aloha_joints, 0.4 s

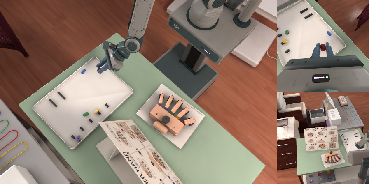R joints 25 41 20 119 47 -32 143, 622 -142 911, 60 -34 -72, -49 -87 0, 19. Torso joints 561. Base. Camera 929 330 1904, -33 -24 -91, -71 70 7
[0.436, 0.709, 0.342, 2.083, 0.818, -0.559, 2.499, 0.18, 0.561, 0.000, 0.000, 0.000]

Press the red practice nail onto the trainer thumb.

[0.279, 0.612, 0.395, 2.203, 1.000, -0.656, 2.505, 0.09, 0.561, 0.000, 0.000, 0.000]
